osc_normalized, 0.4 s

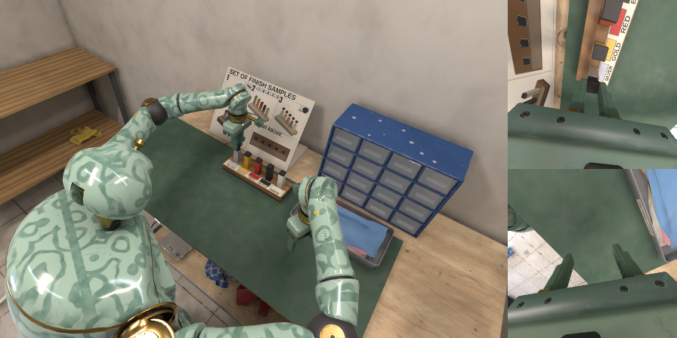R 505 -162 162, -1 0 -100, 100 0 -1, 66. L 570 308 128, 0 0 -100, -93 -37 0, 20. Base. Camera 137 -433 884, 40 57 -72, 85 -53 5

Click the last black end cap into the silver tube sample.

[0.000, 0.000, 0.000, 0.000, 0.000, 0.000, -0.20, 0.003, 0.004, -0.023, 0.000, 0.000, 0.000, 0.80, 0.000, 0.000, 0.000]
